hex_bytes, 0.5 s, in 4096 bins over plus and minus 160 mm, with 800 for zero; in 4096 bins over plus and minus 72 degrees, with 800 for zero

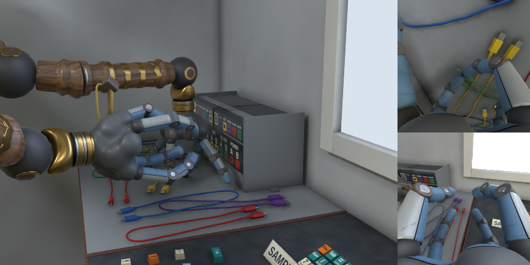R -37 201 775, 85 8 52, 32 70 -63, 55, tips 0 -37 179, 37 0 179, 0 37 179, -37 0 179. L -46 383 1109, 0 100 0, -58 0 -81, 5, tips 0 12 162, 136 0 165, 0 -12 161, -139 0 163. Base. Camera 1209, -1 23 97, 100 3 0

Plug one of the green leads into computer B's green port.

800800800800800800B8880080080080080080080080080080080080052887B4B780180979DFFF8007CA7DE79980083D8018407DF89A800866800800800
